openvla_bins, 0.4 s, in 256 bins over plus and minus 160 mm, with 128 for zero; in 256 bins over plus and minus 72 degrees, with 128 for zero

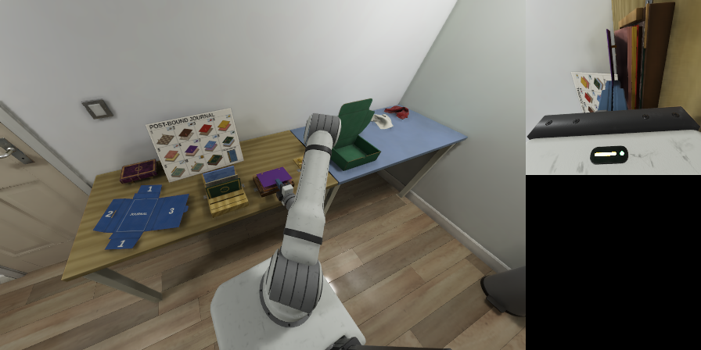R 77 35 914, -36 -59 72, 5 76 64, 1. Base. Camera 758, 0 -69 -72

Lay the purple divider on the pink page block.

128 128 129 127 128 128 30 128 128 128
